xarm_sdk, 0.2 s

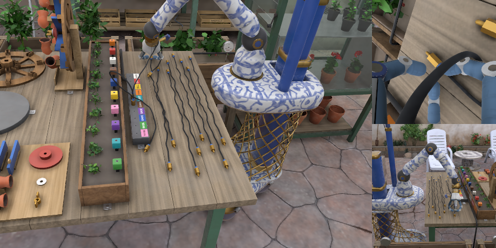R 481 -249 29, -7 -59 -80, 9 80 -60, 26, tips 0 -21 132, 18 10 133, -18 10 133. Base. Camera 677 1229 805, -21 -75 -63, -97 20 9
arm.set_servo_cartesian([481.1, -249.2, 28.9, -143.3, -0.2, 173.6])
arm.set_gripper_position(153)
arm.move_thumb(0.0, -20.6, 132.4)
arm.move_index(18.2, 10.4, 132.8)
arm.move_middle(-18.1, 10.4, 132.7)
base.move(0.0, 0.0, 0.0)

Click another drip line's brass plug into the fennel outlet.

arm.set_servo_cartesian([479.3, -258.6, 25.6, -152.9, 0.3, 173.1])
arm.set_gripper_position(154)
arm.move_thumb(0.0, -20.0, 131.7)
arm.move_index(18.2, 10.4, 131.8)
arm.move_middle(-17.8, 10.6, 132.6)
base.move(0.2, -0.2, 0.0)
